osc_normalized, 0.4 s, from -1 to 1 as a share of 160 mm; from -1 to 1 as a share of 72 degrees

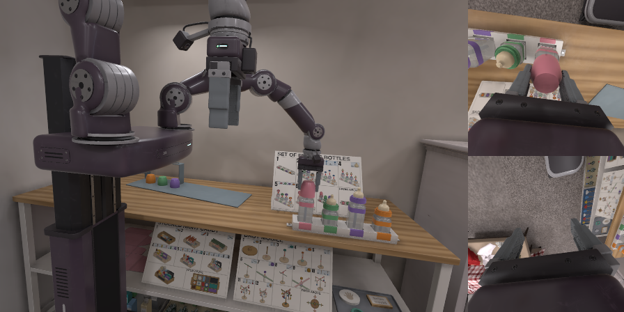R 329 -249 440, 0 0 -100, 0 100 0, 94. L 556 338 172, 0 1 -100, -100 10 0, 56. Base. Camera 419 -679 455, -16 97 -17, 98 17 5

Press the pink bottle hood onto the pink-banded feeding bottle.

[0.011, 0.006, -0.002, 0.000, 0.000, 0.000, -1.00, 0.009, 0.005, 0.100, 0.000, 0.000, 0.000, 0.14, 0.000, 0.000, 0.000]
